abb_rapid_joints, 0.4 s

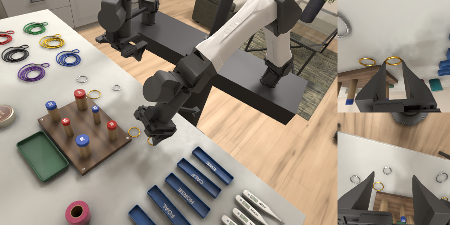R joints 25 27 85 68 90 25, 369 -134 136, 0 0 -100, 0 100 0, 75. L joints 22 43 87 19 90 0, 535 102 33, 48 -20 -86, 39 92 -1, 32. Camera 853 284 574, -60 -28 -75, -56 81 14
T_ROB_R: MoveAbsJ [25.1,26.8,85.0,67.8,89.9,24.9], vmax, fine, tool0;
T_ROB_R: g_MoveTo 75.0;
T_ROB_L: MoveAbsJ [22.5,42.6,87.1,19.2,89.6,-0.2], vmax, fine, tool0;
T_ROB_L: g_MoveTo 31.6;

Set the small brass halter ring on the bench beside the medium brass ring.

T_ROB_L: MoveAbsJ [22.5,43.4,89.1,16.6,89.6,-0.4], vmax, fine, tool0;
T_ROB_L: g_MoveTo 21.6;
